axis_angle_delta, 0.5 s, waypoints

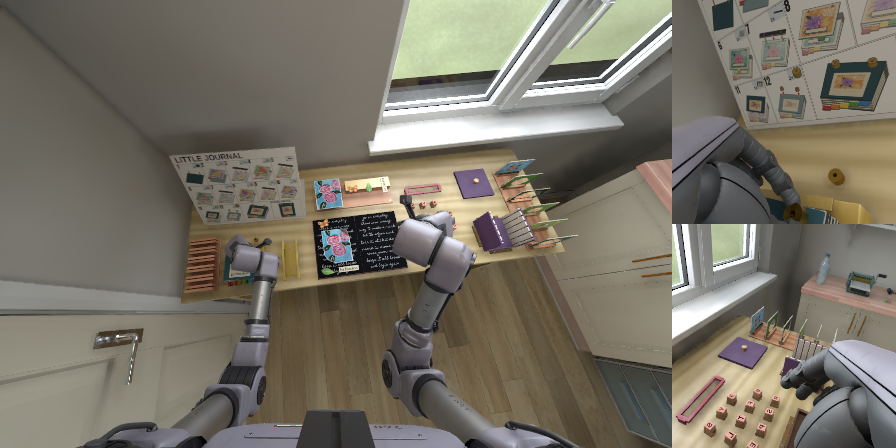R 455 -232 1152, 42 8 -90, 18 -98 0, 96, tips 15 -12 123, 26 105 124, 5 106 125, -16 106 122, -40 102 103. L 440 335 886, 0 0 -100, -66 -75 0, 1, tips 14 -34 124, 21 -58 125, 5 -43 64, -12 -41 57, -27 -38 52. Base. Camera 216 0 1722, 37 0 -93, 1 -100 0

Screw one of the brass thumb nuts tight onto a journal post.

right position: 0.0 0.0 0.0
left position: 0.2 0.2 0.0; rotation: 0.00 0.00 -1.00 29.6; gripper: 0.0; thumb: 0.7 -3.3 -1.6; index: -0.3 3.1 -1.8; middle: 0.0 -0.2 -0.2; ring: 0.0 -0.2 -0.2; little: 0.0 -0.2 -0.2
base: 0.0 0.0 0.0
